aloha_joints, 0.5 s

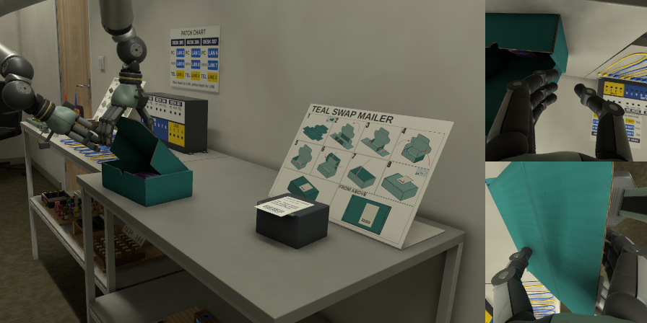R joints 116 4 -120 86 -64 32 -10, 538 2 161, -7 0 -100, -100 -3 7, 113, tips 0 -66 145, 23 64 147, 0 64 147, -23 64 147. L joints 90 53 -113 141 -39 -69 53, 510 147 134, 81 -14 -57, 12 99 -9, 26, tips 0 23 145, 23 -21 147, 0 -21 146, -23 -22 147. Torso joints 754. Base. Camera 19 -1036 367, 65 72 -22, 75 -66 4
[1.573, 0.925, -1.977, 2.454, -0.678, -1.200, 0.932, 0.21, 0.000, 0.023, 0.145, 0.023, -0.021, 0.147, 0.000, -0.021, 0.146, -0.023, -0.022, 0.147, 2.030, 0.063, -2.099, 1.494, -1.113, 0.558, -0.177, 0.89, 0.000, -0.066, 0.145, 0.023, 0.064, 0.147, 0.000, 0.064, 0.147, -0.023, 0.064, 0.147, 0.754, 0.000, 0.000, 0.000]

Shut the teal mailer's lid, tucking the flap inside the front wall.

[1.785, 1.202, -2.062, 2.409, -0.567, -0.722, 0.266, 0.56, 0.000, 0.047, 0.145, 0.023, -0.044, 0.147, 0.000, -0.044, 0.147, -0.023, -0.044, 0.147, 2.034, 0.063, -2.099, 1.490, -1.116, 0.565, -0.181, 0.88, 0.000, -0.064, 0.146, 0.023, 0.064, 0.147, 0.000, 0.063, 0.147, -0.023, 0.063, 0.147, 0.751, 0.000, 0.000, 0.000]
